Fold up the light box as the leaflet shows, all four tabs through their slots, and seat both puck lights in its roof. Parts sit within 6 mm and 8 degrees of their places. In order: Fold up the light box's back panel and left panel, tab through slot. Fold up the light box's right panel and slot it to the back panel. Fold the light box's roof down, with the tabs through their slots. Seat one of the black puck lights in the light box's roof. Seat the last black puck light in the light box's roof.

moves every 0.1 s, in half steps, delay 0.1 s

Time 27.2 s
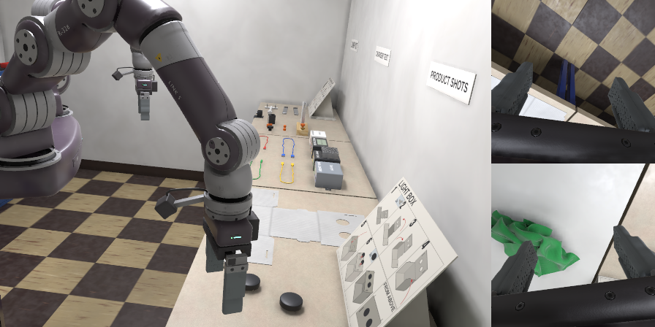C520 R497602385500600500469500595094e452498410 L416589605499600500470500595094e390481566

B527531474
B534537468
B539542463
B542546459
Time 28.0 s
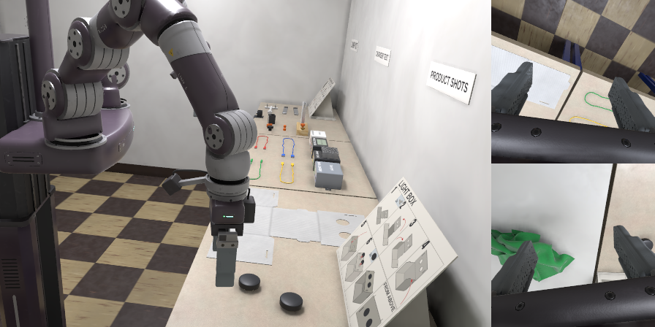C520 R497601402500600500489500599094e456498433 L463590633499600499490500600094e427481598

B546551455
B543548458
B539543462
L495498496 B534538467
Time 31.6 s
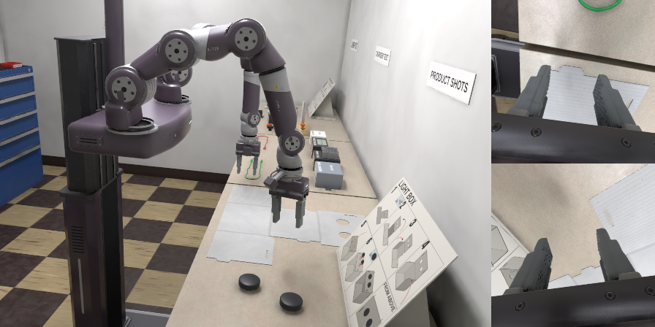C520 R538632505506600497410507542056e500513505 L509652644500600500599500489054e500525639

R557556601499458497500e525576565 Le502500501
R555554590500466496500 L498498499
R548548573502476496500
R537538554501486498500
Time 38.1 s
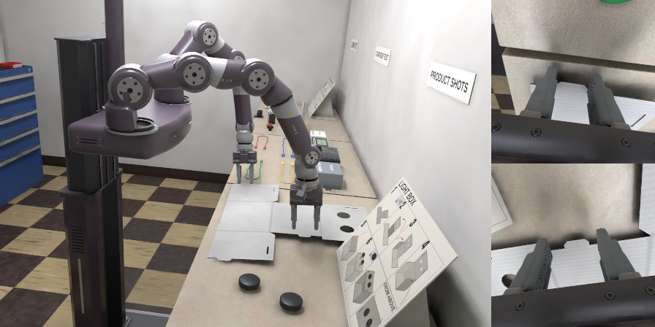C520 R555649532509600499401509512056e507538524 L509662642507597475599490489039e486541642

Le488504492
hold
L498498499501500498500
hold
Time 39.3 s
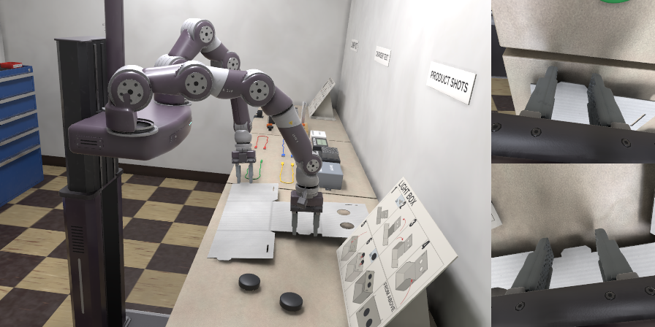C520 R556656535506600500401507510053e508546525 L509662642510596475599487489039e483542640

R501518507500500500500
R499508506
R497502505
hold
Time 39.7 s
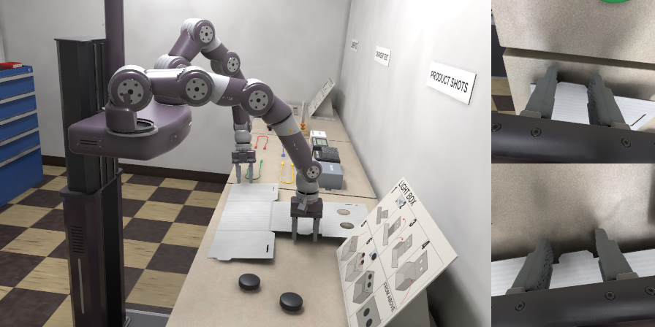C520 R556661536506600500401506510053e508551526 L509662642510596475599487489039e483542640

L499498497
R498498499500500500496
hold
R498498499500500500496
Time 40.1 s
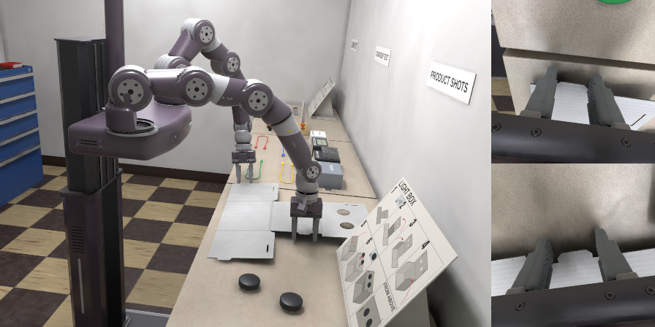C520 R556661537506600500401506510051e508552526 L509662642510596475599487489039e483542640

R498498499500500500496
R498498499501500498496
R498498499501500498496
hold
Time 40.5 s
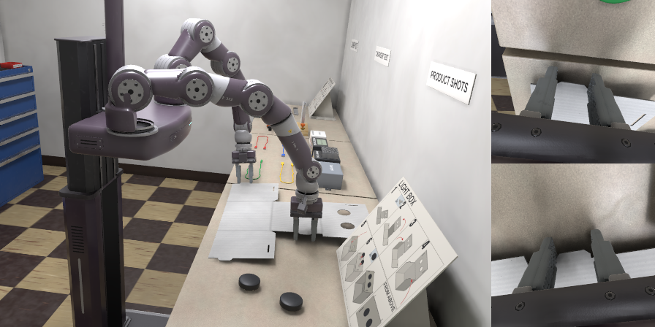C520 R556661537506600499401506510043e508552526 L509662642510596475599487490039e483542640

R496498498500500500496
hold
R498498499502500501496
hold
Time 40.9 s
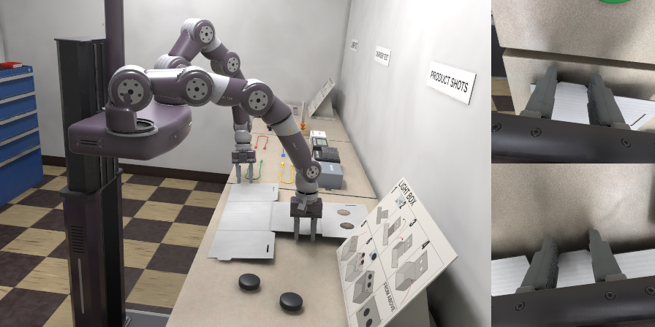C520 R556661537507600499401507510039e508551526 L509662642510596475599487489039e483542640

hold
hold
hold
R496496500500500491500 L499500497500500504500
R498494499499500482500 L499502497502500510500
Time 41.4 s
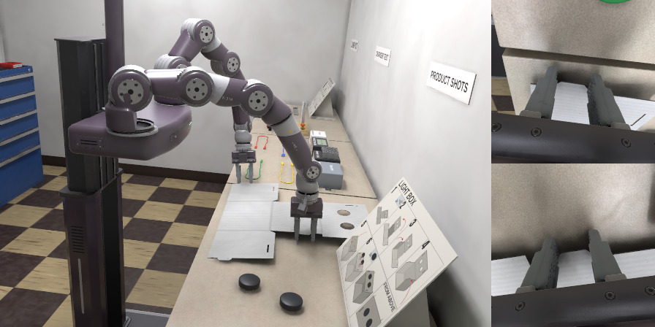C520 R556661537506600500401506510039e508552526 L509662642510596475599487490039e483542640

R497488501506498472500 L499496497506500511500
R497482503512496464500 L499488497508500510500
R493476501514494460500 L500484496511500510500
R490476502514494460500 L501484494511500510500
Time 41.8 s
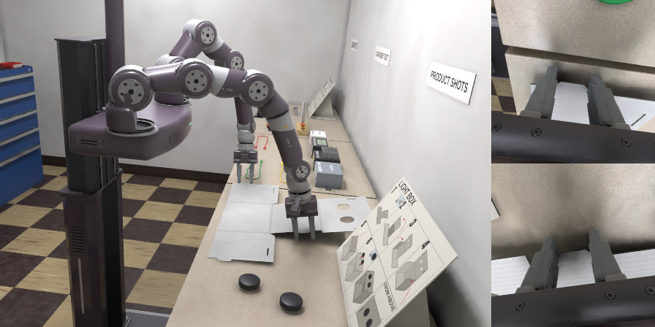C520 R556659537525597503404525510039e507544526 L509661642503598479599495489039e487540639

R487470505510494459500 L502484496511500505500
R483468508508492460500 L500482496511498501500
R481464507508492460500 L500482496510498498500
R480464506508490460500 L501482494508500497500
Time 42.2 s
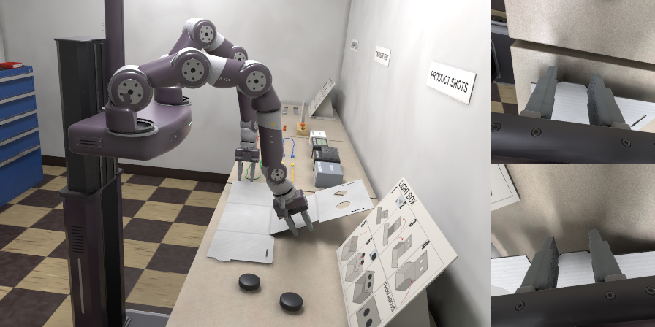C520 R555654537551585512414550509039e505538525 L509658642499599487599500489039e489536636

R477466507506490459500 L501484494507500499500
R475470506505490460500 L501486494507498499500
R474472508503490460500 L500486496507498499500
R472472507503488460500 L500488496505498498500
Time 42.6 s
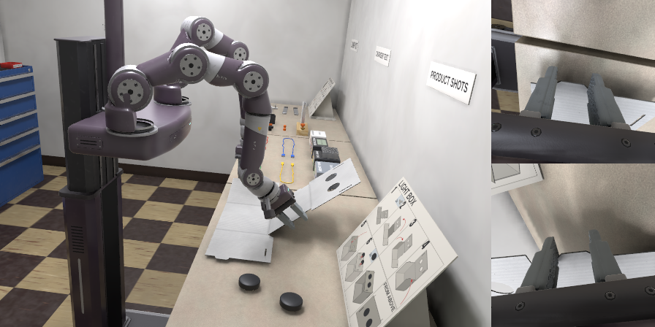C520 R551647538572567518432573507039e504540525 L509655641499600494599500489039e490532633

R468474507503488460500 L498488495505500498500
R466476506501488461500 L498490495505500498500
R465480508501490461500 L500490496
R465482508499490460500 L500490496503498499500
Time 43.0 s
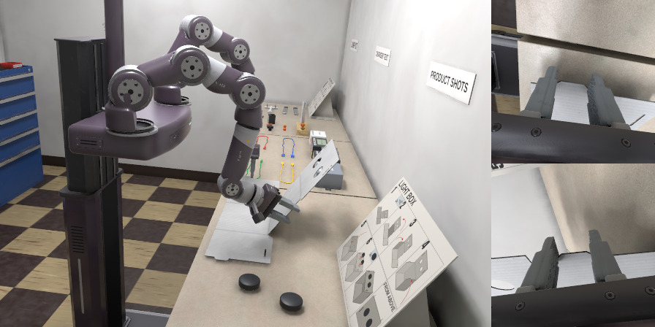C520 R545642539587543524455589505039e502549526 L509653641500600499599500488039e491529632

R463484509499490460500 L500482491
R461486508498490462500 L499468484
R461488508496490461500 L497450474
R461492508495490463500 L495438463
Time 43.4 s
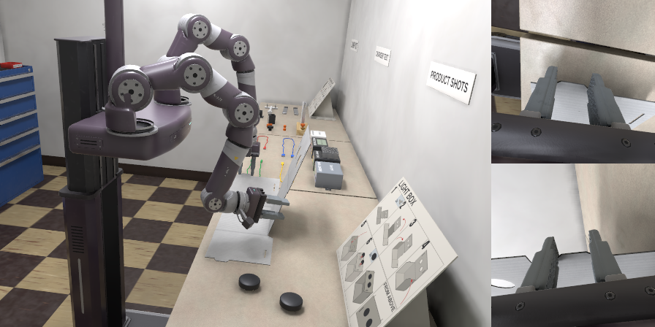C520 R538638539595517527482598503039e499562526 L509650640500600501599500489039e490525630

R466496506496492470500 L494436455
R475498506497494479500 L493440448
R484498506 L493446444
R491500505499498497500 L493450439
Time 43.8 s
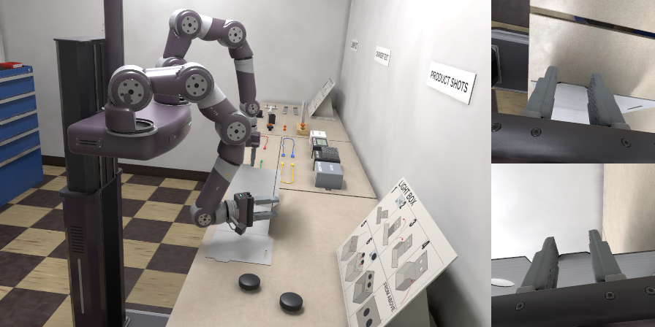C520 R532637540595496531504600500039e495574526 L508637632500600501599500489039e486514623

Re488500497 L493456435
L492462432
L494472442
L494482455
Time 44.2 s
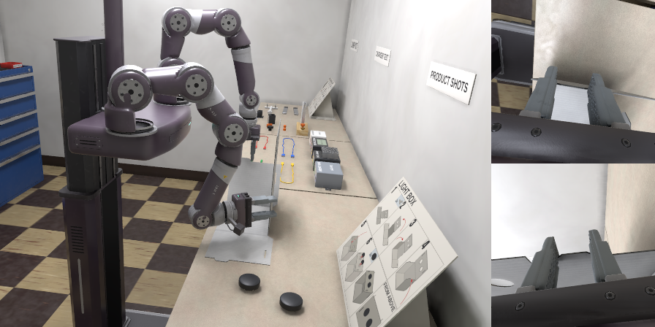C520 R532636540595494531506600500039e493574526 L507628620500600501599500489039e482505613

L498490475
L498496490
L499500497498500499500
L498500499
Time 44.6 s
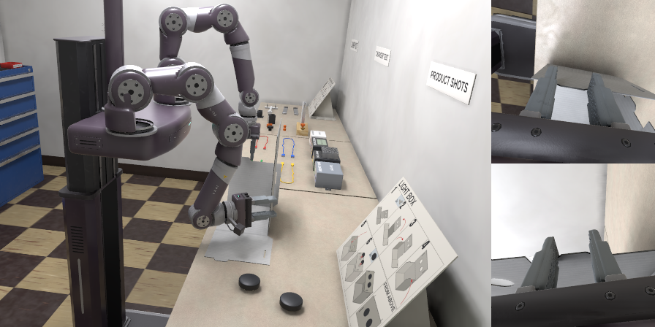C520 R532637540595495531506600500039e493574526 L506625614500600501599500489039e481503610

hold
hold
R499500502e492494494 L498498495
R499500502499498502500 L497496488
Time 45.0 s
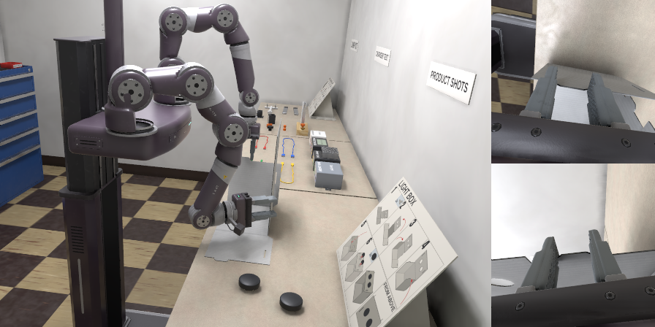C520 R532637541595495531506600500039e493574526 L506625614500600500599500489039e481503610

R500500500 L497494479
L495494473
L497494474
L497496479
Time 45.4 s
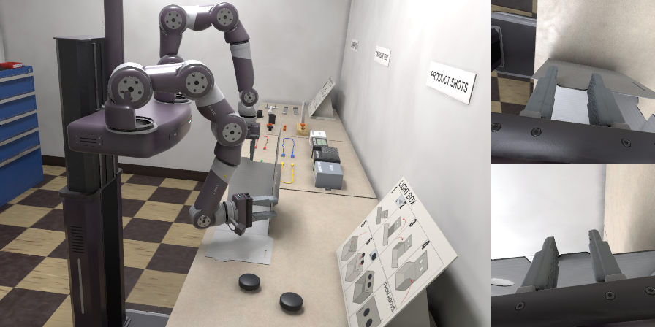C520 R532637541595495532505600500039e492574525 L506624610500600501599500489039e481502608

L497496483
L498498486498500499500
L497498483
L498496481
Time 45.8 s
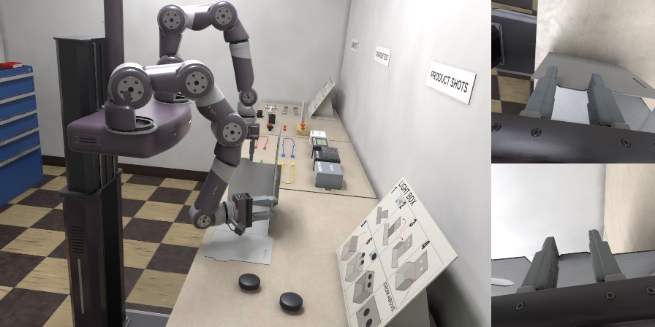C520 R532637541595495532505600500039e492574525 L505624607500600500599500489039e481501605

L497496479
L497498479
L497498483
L497498488
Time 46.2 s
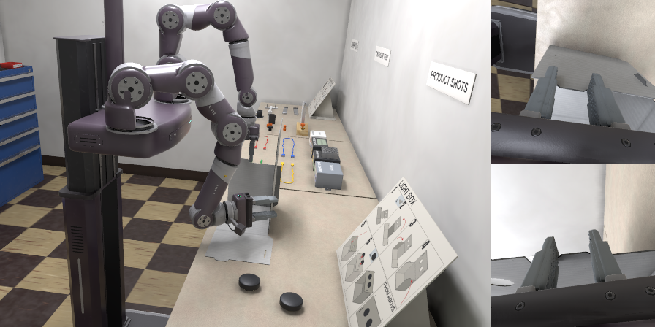C520 R532637541595495532505600500039e492574525 L505623603500600500599500489039e480501603

hold
hold
hold
Re492494498
R498498499
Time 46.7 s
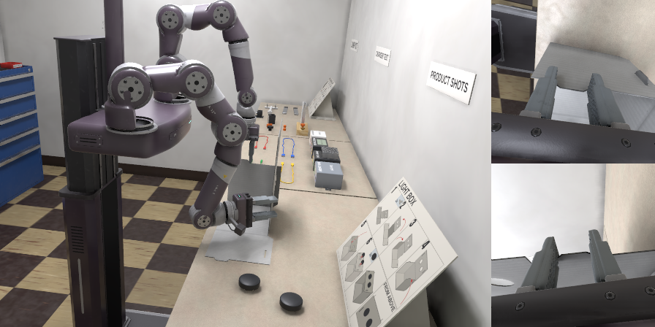C520 R532637540595495532505600500039e492574525 L505623602500600500599500489039e480500602

hold
R498500499499500502513
R497500501
hold
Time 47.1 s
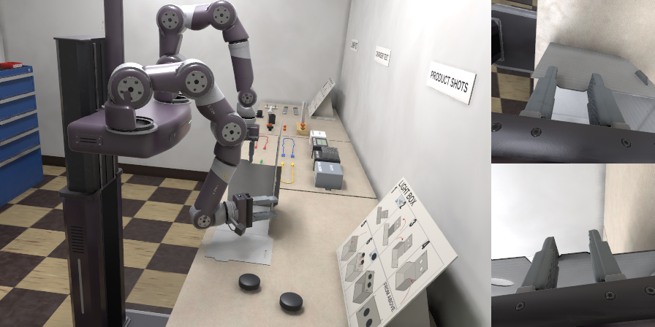C520 R532637540595496532505600500039e492573525 L505623601500600500599500489039e480500602

hold
hold
hold
R496498494e490500489 Le498500499
R493498486500500500503e490500480
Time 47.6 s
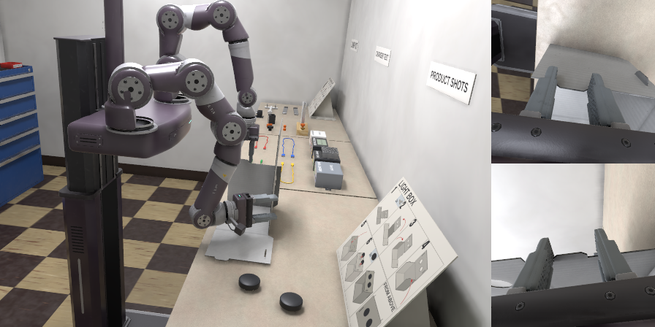C520 R532637540595496532504600500052e492573525 L505623602500600500599500489039e480500602

R488498474499502502500
R484500464498504508500
R481502456498510519500
R479504451496516531500
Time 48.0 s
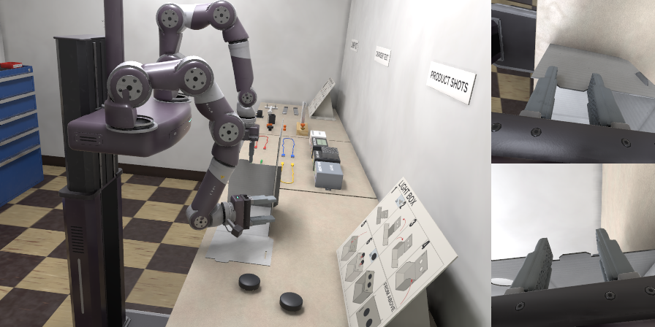C520 R530637535595499530501600499055e491572520 L505623601500600500599500489039e480501602

R475508449494520546500
R470510451494522555500
R464514450494522561500
R457516449494518566500
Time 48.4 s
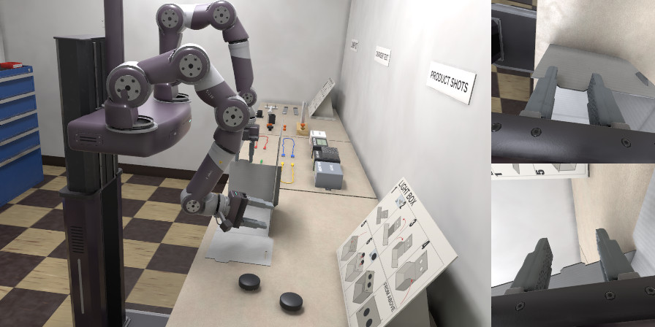C520 R525639525594529518471596497055e494559517 L505623601500600500599500489039e480501602

R450518450495516568500
R443522452496516571500
R437524451496516571500e479404470
R431526453498514570500e479420464 Le496500498
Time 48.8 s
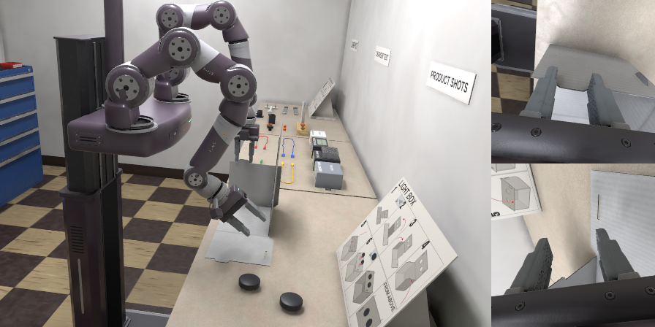C520 R516643515572570505430572499055e497538512 L505623601500600500599500489039e480501602

R426526455500514571500
R425526457501514569500
R434524463502512563500
R441520470502510552500
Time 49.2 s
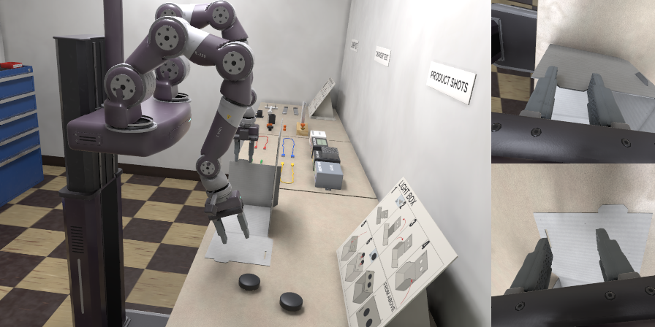C520 R501649505531595500405531507055e495526504 L505623601500600500599500489039e480501602

R455514477502508538500
R469508486502506525500
R485504493500502513500
hold
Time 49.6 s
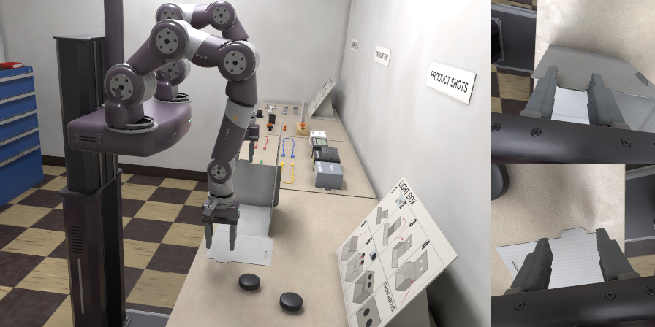C520 R492652500503600500401502513055e496526498 L505623601500600500599500489039e480501602

hold
hold
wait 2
R499498502
hold
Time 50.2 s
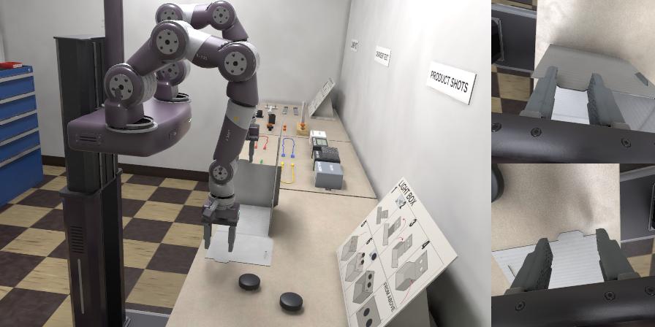C520 R491653500500600500401500512055e497526498 L505623601500600500599500489039e480501602

hold
hold
R501510498
R503524497
